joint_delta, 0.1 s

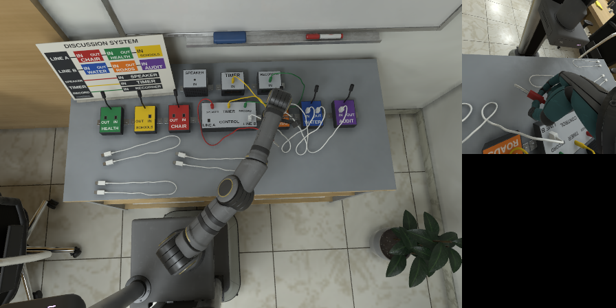R joints 54 63 50 41 139 -108 30, 442 -318 137, 9 -32 -94, -62 72 -31, 2, tips 15 28 90, 15 47 91, 5 38 52. Torso joints 472. Base. Camera 117 -149 1280, 23 -3 -97, -4 -100 2

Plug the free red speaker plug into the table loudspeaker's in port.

R494482551482562554574498t503515492i504485490m500500500 B500500500
